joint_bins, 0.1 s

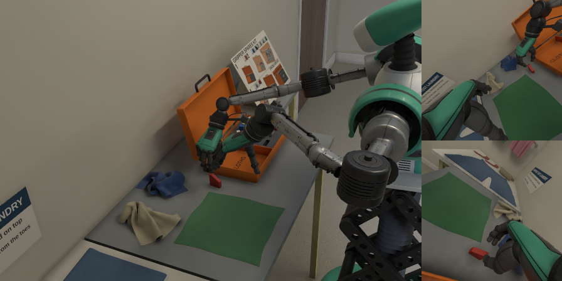R joints 76 -7 -71 24 97 -61 -61, 597 93 887, -1 1 -100, 16 99 1, 28, tips 15 25 124, 24 68 125, 7 68 125, -10 40 66, -21 39 60. L joints 36 96 -27 134 72 -63 47, 412 302 1062, 0 0 -100, -100 2 0, 96, tips 15 12 123, 21 -106 124, 4 -106 125, -13 -107 122, -28 -104 102. Torso joints 300. Base. Camera -42 1355 1838, 39 -77 -51, -91 -42 -6

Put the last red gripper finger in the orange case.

130 120 130 113 130 127 120 74 128 128 128 128 128 128 128 128 128 128 128 128 128 128 128 128 129 128 128 128 129 128 255 128 128 128 128 128 128 128 128 128 128 128 128 128 128 128 128 128 128 128
